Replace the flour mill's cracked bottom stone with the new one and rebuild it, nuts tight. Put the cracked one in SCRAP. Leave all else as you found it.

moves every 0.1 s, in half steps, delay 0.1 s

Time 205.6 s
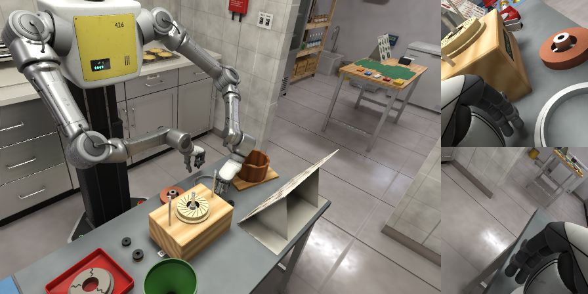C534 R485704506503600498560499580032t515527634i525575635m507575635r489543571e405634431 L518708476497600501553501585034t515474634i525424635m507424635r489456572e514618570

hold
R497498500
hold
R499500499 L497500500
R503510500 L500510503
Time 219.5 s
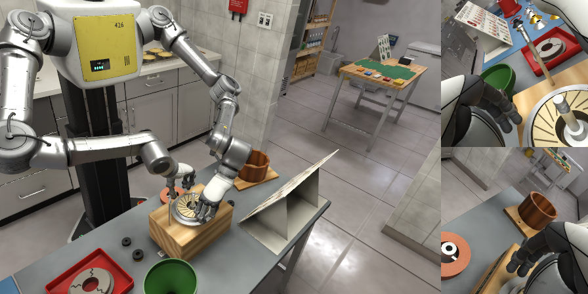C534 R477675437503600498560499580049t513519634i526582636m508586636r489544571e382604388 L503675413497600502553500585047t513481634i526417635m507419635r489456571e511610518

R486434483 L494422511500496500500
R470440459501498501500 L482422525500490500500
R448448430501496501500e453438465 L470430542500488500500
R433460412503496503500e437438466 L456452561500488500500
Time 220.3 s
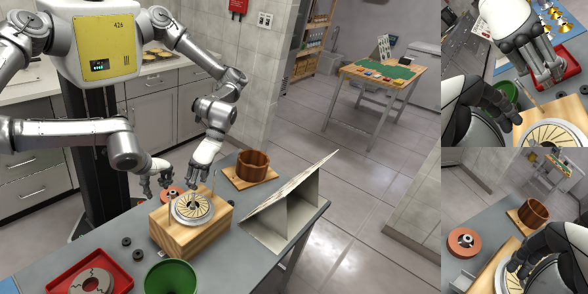C534 R460656413502600499557500582046t513520634i526582636m507582636r489544571e363585377 L491655430498600500541501591046t514480634i526418635m507419635r489456571e519609539

R429482402501496504500 L438568589501478499500
R440482416 L439574584501480499500
R455486438 L439578582501482499500
R473490465 L444574580499484499500
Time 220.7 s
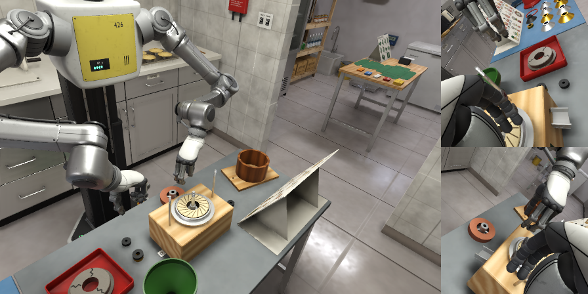C534 R445652393501600500555500584046t513520634i526582636m507582636r489544571e350579376 L478668449499600500526500597046t514480634i526418635m507419635r489456571e511624557

R489494488 L445568579500486497500
R499498499 L454552568501488499500
L463534551500492500500
L478518532
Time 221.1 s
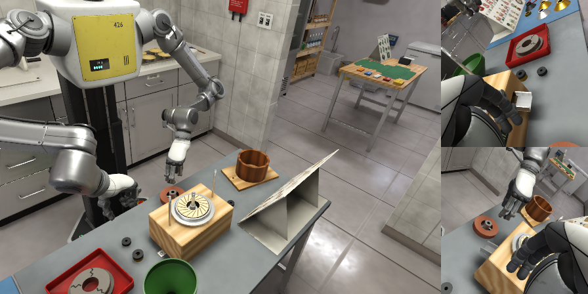C534 R442651388500600500555500584046t513520634i526582636m507582636r489544571e347578376 L467681464500600500515500599046t514480634i526418635m507419635r489456571e497636573

L490506515
hold
hold
hold
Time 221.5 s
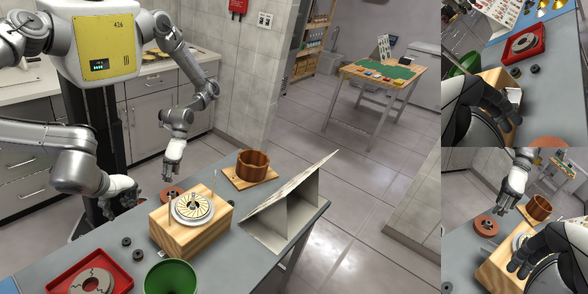C534 R442651388500600500555500584046t513520634i526582636m507582636r489544571e348578376 L464684468500600499514501599046t514480634i526418635m507419635r489456571e494638577

Lt500502500i500497500m500499500
Lt497515501i500481498m500489500r500500506
Lt494536496i500460490m500470495r498490529
Lt493548487i499453483m500454487r497452548
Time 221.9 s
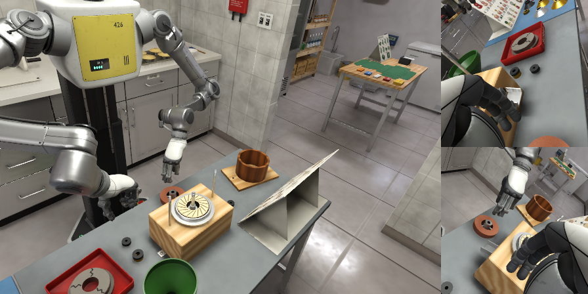C534 R442651388500600500555500584046t513520634i526582636m507582636r489544571e348578376 L465684468500600500514500599065t512489635i526406634m507412635r489457576e494638577

Lt495542481i499463481m500453479r498417535
Lt497525484i499478485r499414506
Lm500486489r503448488
Lr502480490
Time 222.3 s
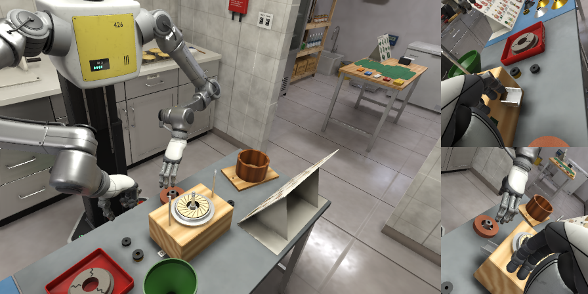C534 R442651388500600500555500584046t513520634i526582636m507582636r489544571e348578376 L465684468500600500514500599104t506533622i525360613m507360615r486368616e494638577

Lr502494495
hold
L494508508t500499500i500503504m500503504r500503504
L482522519t501495503i500507507m500507507r500508508
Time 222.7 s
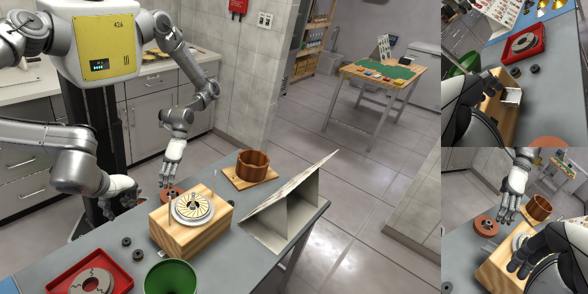C534 R442651388500600500555500584046t513520634i526582636m507582636r489544571e348578376 L465684468500600500514500599104t506539616i525358612m507358612r489357608e494638577

L468536530t501493506i500510509m500510509r500511510
L456546541500500500500t501490509i500511509m500511509r500511509
L462550536t501489508i500511509m500511509r500511509
L482550519501500501500t501489505i500511508m500511508r500511508
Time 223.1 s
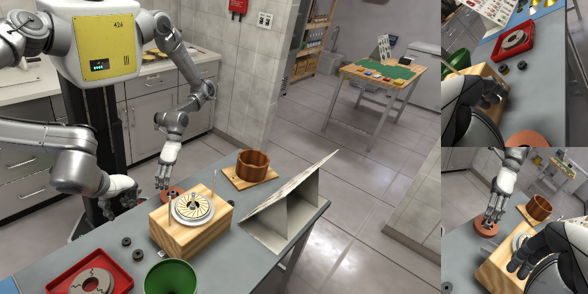C534 R442651388500600500555500584046t513520634i526582636m507582636r489544571e348578376 L458692475500600500514500599104t507529623i525370623m507370623r489370620e487641582

L509546492t501490504i500511508m500511508r500511507
L535542470500500503500i500505503m500505503r500505503
L544532462i500505503m500505503r500504502
L535522470t500497502i500503502
